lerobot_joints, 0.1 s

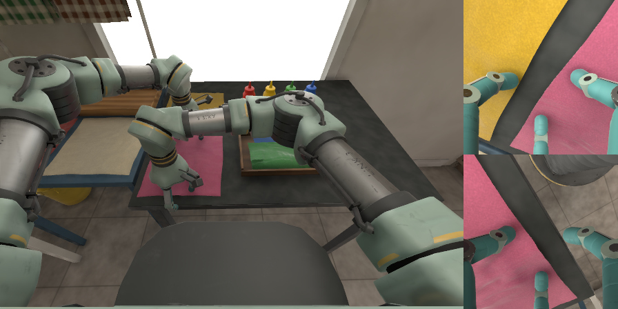R joints 84 -10 -93 89 -124 105 125, 365 156 17, -8 1 -100, -50 87 5, 67, tips 0 -41 147, 33 19 147, -39 24 147. L joints 96 21 -113 70 -106 82 -96, 623 155 17, 9 1 -100, -49 -87 -6, 68, tips 0 47 147, 33 -19 147, -37 -21 147. Torso joints 281. Base. Head 0 50. Camera 102 0 511, 64 0 -77, 0 -100 0
{"right_j1.pos": 84.2, "right_j2.pos": -9.7, "right_j3.pos": -93.0, "right_j4.pos": 88.6, "right_j5.pos": -124.2, "right_j6.pos": 104.8, "right_j7.pos": 125.5, "right_grip.pos": 47, "right_thumb_x.pos": 0.0, "right_thumb_y.pos": -40.9, "right_thumb_z.pos": 147.0, "right_index_x.pos": 32.5, "right_index_y.pos": 18.8, "right_index_z.pos": 146.9, "right_middle_x.pos": -38.6, "right_middle_y.pos": 23.6, "right_middle_z.pos": 147.0, "left_j1.pos": 95.9, "left_j2.pos": 21.3, "left_j3.pos": -112.5, "left_j4.pos": 70.1, "left_j5.pos": -105.8, "left_j6.pos": 82.4, "left_j7.pos": -96.1, "left_grip.pos": 48, "left_thumb_x.pos": 0.0, "left_thumb_y.pos": 46.7, "left_thumb_z.pos": 146.7, "left_index_x.pos": 32.6, "left_index_y.pos": -18.8, "left_index_z.pos": 146.8, "left_middle_x.pos": -36.8, "left_middle_y.pos": -20.6, "left_middle_z.pos": 147.1, "t1.pos": 280.6, "forward.pos": 0.0, "left.pos": 0.0, "turn_left.pos": 0.0, "pan.pos": -0.1, "tilt.pos": 50.0}

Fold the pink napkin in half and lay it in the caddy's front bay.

{"right_j1.pos": 83.9, "right_j2.pos": -9.8, "right_j3.pos": -93.2, "right_j4.pos": 87.8, "right_j5.pos": -123.8, "right_j6.pos": 104.7, "right_j7.pos": 124.7, "right_grip.pos": 39, "right_thumb_x.pos": 0.0, "right_thumb_y.pos": -34.1, "right_thumb_z.pos": 147.1, "right_index_x.pos": 21.4, "right_index_y.pos": 12.8, "right_index_z.pos": 146.9, "right_middle_x.pos": -42.4, "right_middle_y.pos": 24.6, "right_middle_z.pos": 146.9, "left_j1.pos": 95.7, "left_j2.pos": 21.4, "left_j3.pos": -112.8, "left_j4.pos": 70.7, "left_j5.pos": -106.3, "left_j6.pos": 82.1, "left_j7.pos": -95.5, "left_grip.pos": 39, "left_thumb_x.pos": 0.0, "left_thumb_y.pos": 49.9, "left_thumb_z.pos": 146.7, "left_index_x.pos": 21.4, "left_index_y.pos": -12.7, "left_index_z.pos": 146.8, "left_middle_x.pos": -28.7, "left_middle_y.pos": -16.6, "left_middle_z.pos": 147.1, "t1.pos": 280.3, "forward.pos": -0.1, "left.pos": -0.1, "turn_left.pos": 0.0, "pan.pos": -0.1, "tilt.pos": 50.0}
